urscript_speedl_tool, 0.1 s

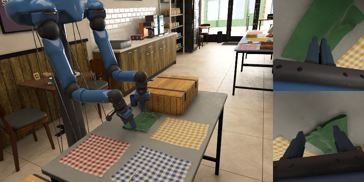R -83 594 1072, 25 92 31, -67 -7 74, 66. L 1 579 1217, 1 100 -1, 98 -1 -17, 8. Base. Camera 1451, -3 34 94, 100 7 0

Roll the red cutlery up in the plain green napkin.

speedl(in_tool([-0.048, -0.020, -0.022, 0.12, 0.32, 0.57]), a=5) # right
rq_move(92) # right
speedl(in_tool([0.019, 0.050, 0.003, -0.10, -0.03, -0.64]), a=5) # left
rq_move(223) # left
set_base([0.000, 0.000, 0.00])
